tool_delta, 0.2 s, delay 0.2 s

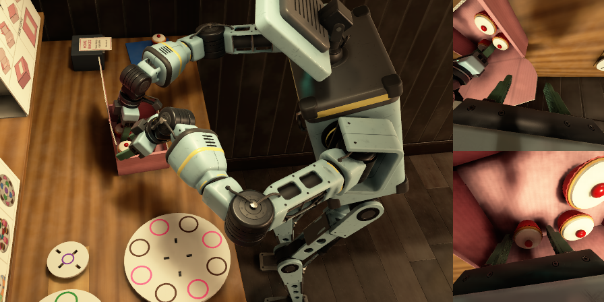R -253 1165 1110, -26 96 -7, 27 0 -96, 70. L -197 1014 906, -65 73 23, -33 0 -94, 66. Base. Camera 2092, 5 74 67, 100 -7 0

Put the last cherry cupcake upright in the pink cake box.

R493482422500500501500 L500500500 B500500500
